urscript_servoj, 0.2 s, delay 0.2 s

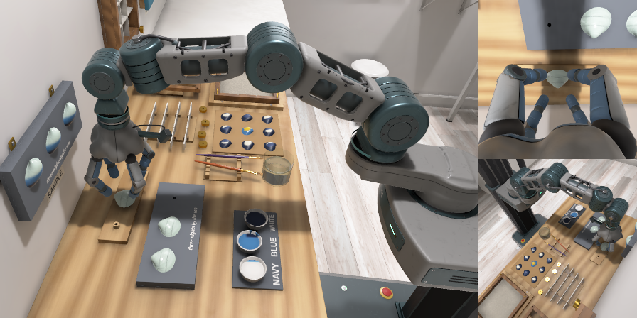R joints 8 -14 59 47 0 73 -42, 752 33 77, 0 0 -100, 67 74 0, 58, tips 0 -39 157, 38 0 158, 0 39 158, -39 0 158. Torso joints 574. Base. Camera 502 620 670, 1 -77 -64, -99 -7 8
servoj([0.1322, -0.2360, 1.0381, 0.8283, 0.0005, 1.2707, -0.7349])
rq_move(162)
set_thumb([0.000, -0.039, 0.157])
set_index([0.038, 0.000, 0.158])
set_middle([0.000, 0.039, 0.158])
set_ring([-0.039, 0.000, 0.158])
set_torso([0.574])
set_base([0.000, 0.000, 0.0000])

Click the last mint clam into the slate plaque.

servoj([0.1364, -0.2420, 1.0820, 0.8571, 0.0012, 1.1976, -0.7332])
set_thumb([0.000, -0.038, 0.158])
set_base([0.000, 0.000, -0.0001])
